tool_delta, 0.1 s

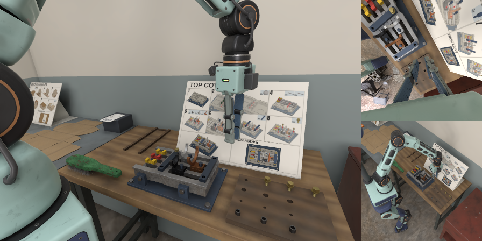R 131 217 464, -1 100 -1, 69 1 73, 22. Base. Camera 360, -2 34 94, 100 6 0

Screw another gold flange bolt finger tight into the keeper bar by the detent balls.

R450516513499500449500 B500500500
